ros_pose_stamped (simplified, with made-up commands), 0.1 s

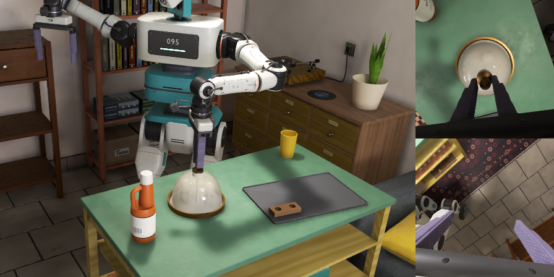R 279 -424 375, 0 0 -100, 0 -100 0, 128. L 535 212 161, 0 0 -100, -88 -47 0, 30. Base. Camera 1951 534 914, -89 -19 -42, -23 97 5
right_pose: {position: {x: 0.2794, y: -0.4243, z: 0.3746}, orientation: {x: -1.000, y: 0.000, z: 0.000, w: 0.000}}
right_gripper: {position: 0.1280}
left_pose: {position: {x: 0.5349, y: 0.2120, z: 0.1613}, orientation: {x: 0.857, y: -0.515, z: -0.001, w: 0.002}}
left_gripper: {position: 0.0298}
base: {forward: 0.0000, left: 0.0000, turn_left: 0.000}

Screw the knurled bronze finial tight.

left_pose: {position: {x: 0.5349, y: 0.2117, z: 0.1613}, orientation: {x: 0.857, y: -0.515, z: -0.001, w: 0.002}}
left_gripper: {position: 0.0000}
